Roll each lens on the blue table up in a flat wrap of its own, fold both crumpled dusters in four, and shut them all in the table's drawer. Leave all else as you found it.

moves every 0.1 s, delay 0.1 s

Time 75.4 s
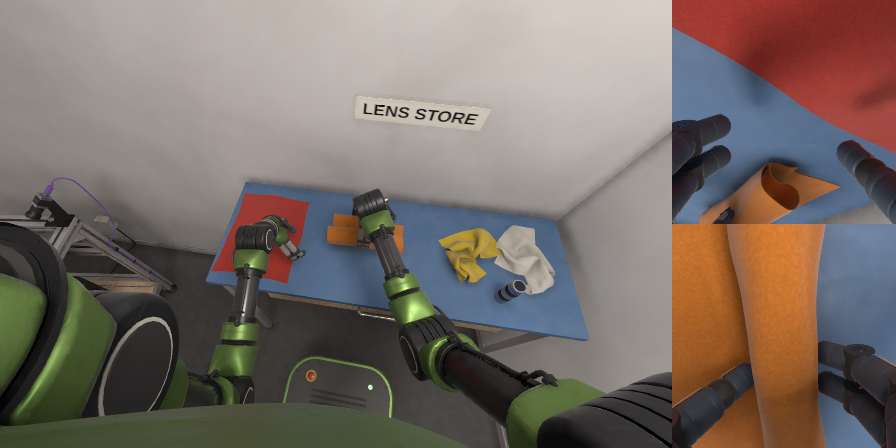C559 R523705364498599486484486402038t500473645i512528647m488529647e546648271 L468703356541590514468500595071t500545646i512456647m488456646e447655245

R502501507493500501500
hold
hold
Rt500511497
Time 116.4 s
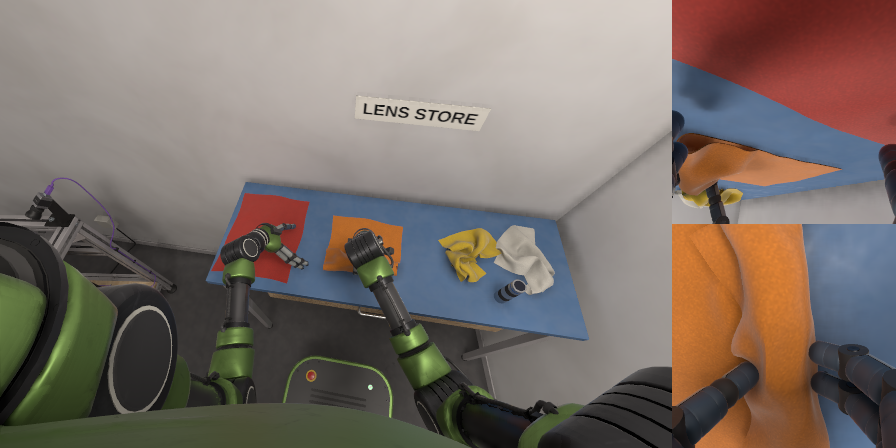C559 R519707340499600496484496401033t500475646i512525647m488525647e552655245 L468708356562576518471500596126t500575646i512426647m488426647e449655244

R502501508481500503500i500497499
R501501508481500503500t500504499i500496499m500496499
R502501508481500503500
R502501507481500503500i500496499m500495499
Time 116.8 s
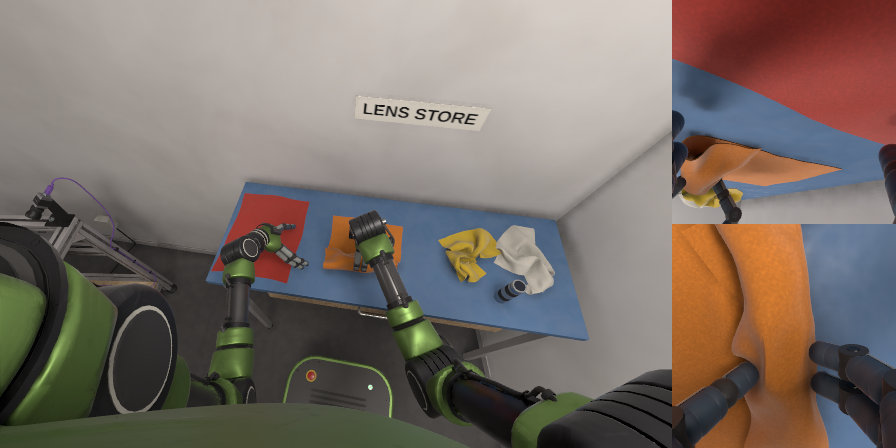C559 R520707342496597476484476404033t500475646i512525647m488525647e549653256 L468708356562576518471500596126t500575646i512426647m488426647e449655244

R502502507481500503500
R502502507480500503500t500504499i500495499
R502503507481500503500m500494499
R501503507481500503500
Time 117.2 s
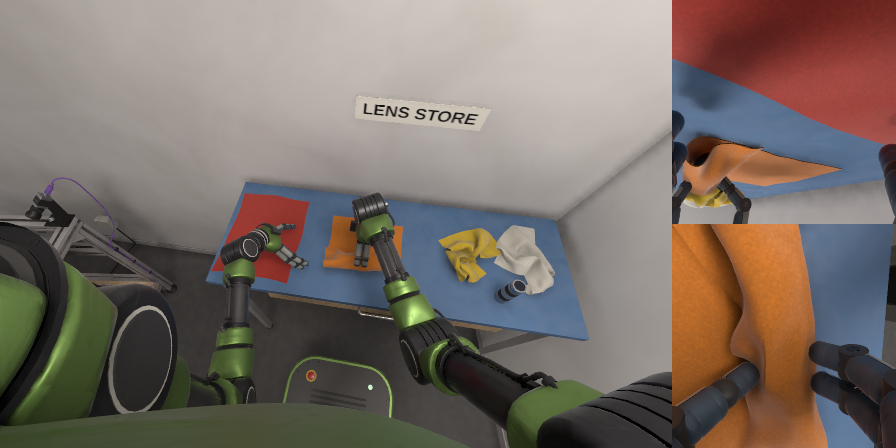C559 R520707344493590456486456411033t500475645i512525647m488525647e546649269 L468708356562576518471500596126t500575646i512426647m488426647e449655244

R501503506481500503500t500504499i500494499
R502503506481500503500
R502504506481500503500m500493499
R502504506481500503500
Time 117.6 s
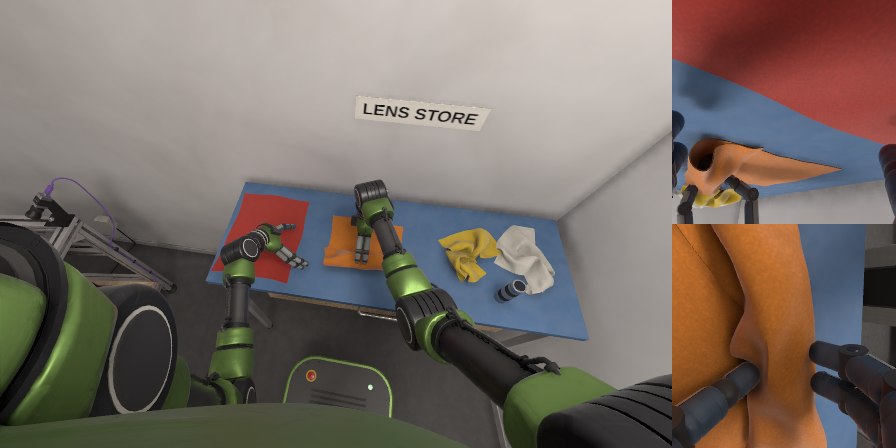C559 R520708346490578439488438423033t500475645i512525647m488525647e545642282 L468708356562576518471500596126t500575646i512426647m488426647e449655244

R501503504485500503500i500493499
R501502502t500504500m500492499
hold
Ri500493498
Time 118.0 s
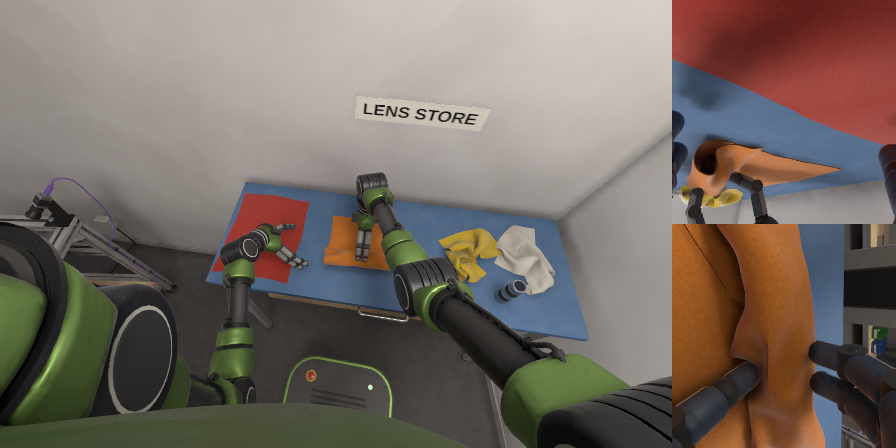C559 R521708347488567427490426434032t500475646i512525647m488524647e543632295 L468708356562576518471500596126t500575646i512426647m488426647e449654243

Ri500493498m500492498
Rt500505499i500493498
Ri500493498
hold
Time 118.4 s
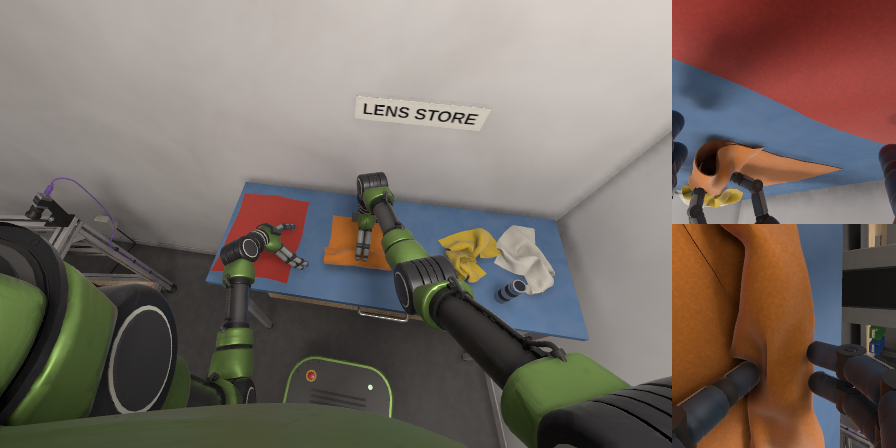C559 R521708348488567427490426434031t500475646i512524647m488524647e543632296 L468708356562576518471500596126t500575646i512426647m488426647e449654243

hold
Rt500505498
hold
hold
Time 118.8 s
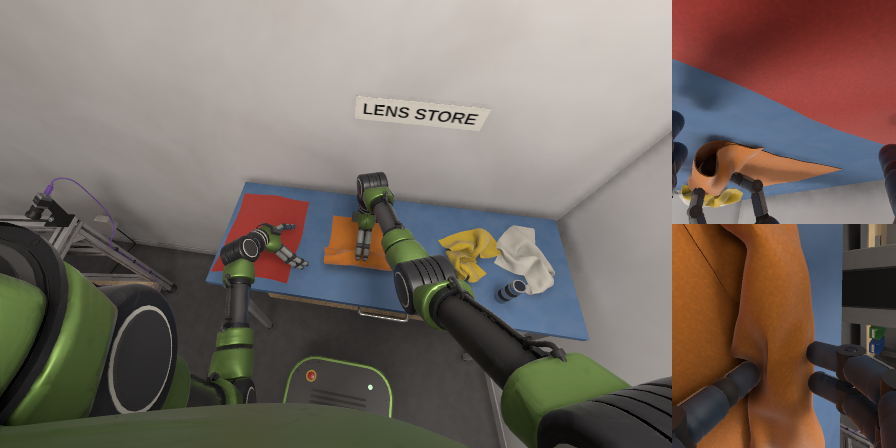C559 R521708348488567427490426434030t500476645i512523646m488523647e543632296 L468708356562576518471500596126t500575646i512426647m488426647e449655243

hold
Ri500494499
Rm500493498
R501500500502500499500t500502499i500496499m500495498
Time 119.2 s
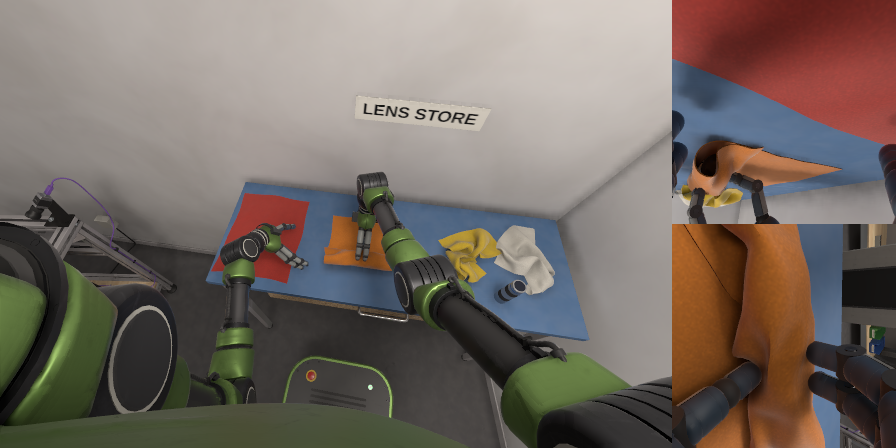C559 R521708348488567427490426434030t500476645i512523646m488523647e543632296 L468708356562576518471500596126t500575646i512426647m488426647e449655243

R501497501506500499500
R501493503511500498500t500501500i500497499m500496498
R501489504517500497500t500500501m500497499
R501487504521501496500i500499500m500499500
